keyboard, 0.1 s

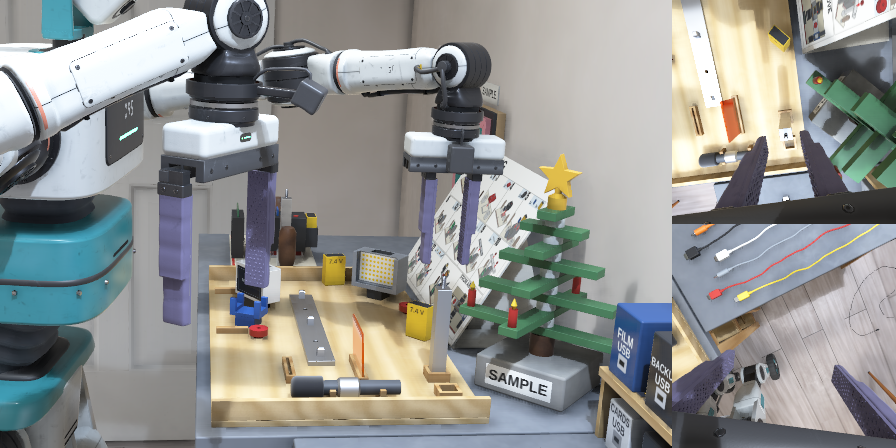R -98 283 868, 0 100 0, -45 0 -90, 128. L 168 342 1266, -1 100 1, 99 1 14, 42. Base. Camera 535, 1 24 97, 100 -5 0

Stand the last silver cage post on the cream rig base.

L> f2
